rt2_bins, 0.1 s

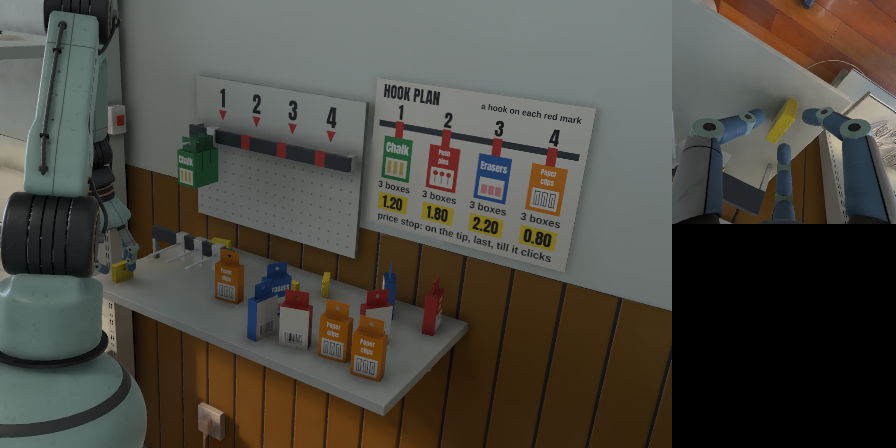R 315 267 38, 15 -13 -98, 3 99 -13, 50, tips 0 -33 146, 28 17 147, -29 17 147. Base. Camera -575 -799 626, 81 48 -34, 53 -85 6

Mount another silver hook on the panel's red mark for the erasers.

0 128 128 130 128 128 128 164 128 128 128 128 128 128 128 128 128 128 128 128
